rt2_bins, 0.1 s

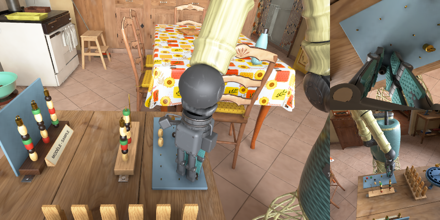R 503 -89 20, 0 0 -100, -69 -73 0, 16. Camera 613 266 427, -10 -84 -54, -100 9 4

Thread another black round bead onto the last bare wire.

0 128 128 133 128 128 128 232
